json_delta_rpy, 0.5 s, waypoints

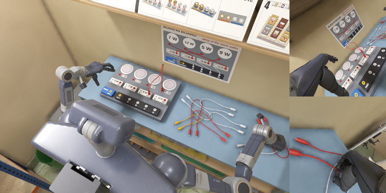R 550 -588 -4, 0 0 -100, 47 -88 1, 0, tips 17 33 106, 19 52 108, 6 43 74, -10 40 66, -22 39 60. L 423 339 243, 31 -15 -94, -85 39 -34, 96, tips 15 12 123, 23 -105 124, 7 -106 125, -10 -41 66, -22 -39 59. Base. Camera -107 -304 1202, 44 33 -83, 48 -87 -9

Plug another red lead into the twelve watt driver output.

{"right": {"position": {"x": -0.4, "y": 0.8, "z": -0.8}, "rotation": {"roll": 0.3, "pitch": 0.2, "yaw": 0.1}, "thumb": {"thumb_x": 1.2, "thumb_y": 9.1, "thumb_z": -3.0}, "index": {"index_x": 1.4, "index_y": -7.7, "index_z": -4.0}, "middle": {"middle_x": 0.0, "middle_y": 0.0, "middle_z": -3.0}, "ring": {"ring_x": 0.0, "ring_y": 0.0, "ring_z": -3.0}, "little": {"little_x": 1.0, "little_y": 0.0, "little_z": -2.0}}, "left": {"position": {"x": -1.2, "y": -1.2, "z": -0.3}, "grip": 0.97, "thumb": {"thumb_x": 0.0, "thumb_y": -9.0, "thumb_z": 1.0}, "index": {"index_x": 1.0, "index_y": 4.0, "index_z": 1.0}, "middle": {"middle_x": 0.0, "middle_y": 4.0, "middle_z": 0.0}, "ring": {"ring_x": 0.0, "ring_y": 0.0, "ring_z": 0.1}, "little": {"little_x": 0.3, "little_y": -0.2, "little_z": -0.6}}, "base": {"forward": 0.0, "left": 0.2, "turn_left": 0.0}}
